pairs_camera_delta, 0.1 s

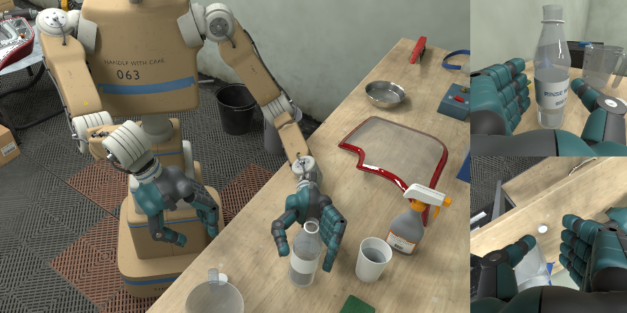R -100 166 964, 43 72 55, 81 -58 12, 47, tips 0 -38 181, 43 34 184, 14 34 184, -14 34 184, -43 34 184. L 173 222 981, -12 67 -73, -99 -10 8, 83, tips 0 57 180, 43 -52 183, 14 -52 183, -14 -52 183, -43 -52 183. Camera 928, 0 -73 -68

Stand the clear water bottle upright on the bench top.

R: position x=+0 y=+0 z=+0 grip=+1 thumb thumb_x=+0 thumb_y=+0 thumb_z=+0 index index_x=+0 index_y=+0 index_z=+0 middle middle_x=+0 middle_y=+0 middle_z=+0 ring ring_x=+0 ring_y=+0 ring_z=+0 little little_x=+0 little_y=+0 little_z=+0 | L: position x=+1 y=-7 z=+8 grip=-2 thumb thumb_x=+0 thumb_y=-2 thumb_z=+0 index index_x=+0 index_y=+0 index_z=+0 middle middle_x=+0 middle_y=+0 middle_z=+0 ring ring_x=+0 ring_y=+0 ring_z=+0 little little_x=+0 little_y=+0 little_z=+0
